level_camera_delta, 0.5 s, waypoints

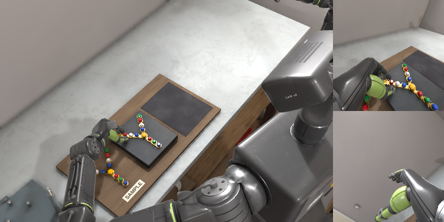R 261 604 913, -92 -6 -39, -39 -7 92, 96, tips 15 -12 123, 21 106 124, 4 106 125, -13 107 122, -28 104 102. L -144 1046 746, 60 74 30, 44 0 -90, 8, tips 15 -30 124, 15 -63 126, 7 -44 70, -10 -41 63, -22 -40 56. Camera 1093, 0 78 63, 100 0 0

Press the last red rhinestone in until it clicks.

R500500500 L505485501484500532492t500495500i501507499m499500504r500501503l501501503
